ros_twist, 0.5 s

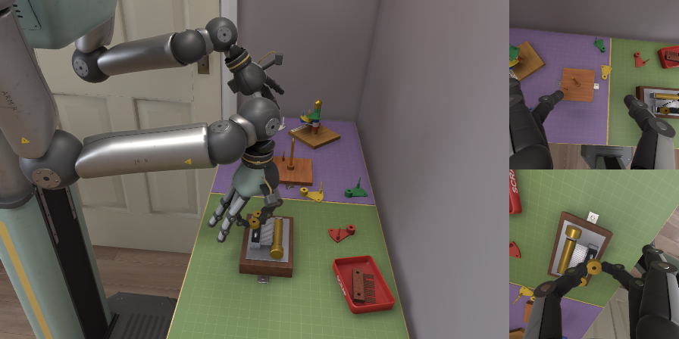R 417 -71 109, -1 0 -100, -89 -46 1, 18, tips 0 -19 144, 23 78 146, 0 17 146, -23 84 143. L 437 219 209, 57 0 -82, 1 -100 1, 93, tips 0 56 145, 23 -102 129, 0 -55 146, -23 -102 129. Base. Camera 465 -706 666, -7 83 -56, 99 10 3

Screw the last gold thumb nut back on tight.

right_twist: {linear: {x: 0.004, y: 0.005, z: 0.000}, angular: {x: 0.00, y: -0.01, z: 0.02}}
right_gripper: {position: 0.003}
right_thumb: {thumb_x: 0.000, thumb_y: 0.000, thumb_z: 0.000}
right_index: {index_x: 0.000, index_y: 0.000, index_z: 0.000}
right_middle: {middle_x: 0.000, middle_y: 0.000, middle_z: 0.000}
right_ring: {ring_x: 0.000, ring_y: 0.000, ring_z: 0.000}
left_twist: {linear: {x: -0.001, y: 0.000, z: 0.000}, angular: {x: 0.00, y: 0.00, z: 0.00}}
left_gripper: {position: 0.093}
left_thumb: {thumb_x: 0.000, thumb_y: 0.000, thumb_z: 0.000}
left_index: {index_x: 0.000, index_y: 0.000, index_z: 0.000}
left_middle: {middle_x: 0.000, middle_y: 0.000, middle_z: 0.000}
left_ring: {ring_x: 0.000, ring_y: 0.000, ring_z: 0.000}
cmd_vel: {linear: {x: 0.000, y: 0.000}, angular: {z: 0.000}}
